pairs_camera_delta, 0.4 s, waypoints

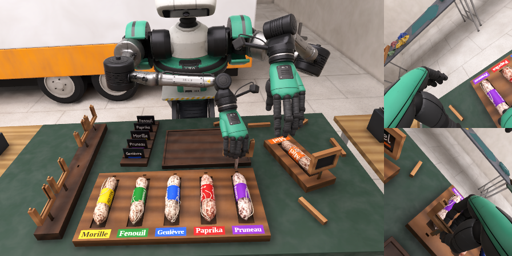R 144 77 839, 3 84 55, 27 52 -81, 8, tips 14 34 124, 20 61 124, 1 54 125, -12 51 120, -28 58 110. L 209 -24 670, 5 82 57, 0 -57 82, 96, tips 15 12 123, 21 -106 124, 4 -106 125, -13 -107 122, -28 -104 102. Base. Camera 1485, -5 -82 -57

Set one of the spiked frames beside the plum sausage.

R: position x=+1 y=+6 z=+4 rotation rx=+1.2 ry=-0.9 rz=-3.1 grip=-8 thumb thumb_x=-2 thumb_y=+20 thumb_z=-8 index index_x=+1 index_y=-7 index_z=-2 middle middle_x=+4 middle_y=-15 middle_z=-8 ring ring_x=+0 ring_y=+1 ring_z=+0 little little_x=+0 little_y=+0 little_z=+0 | L: position x=+0 y=+0 z=+0 | base forward=+0 left=+0 turn_left=+0.0
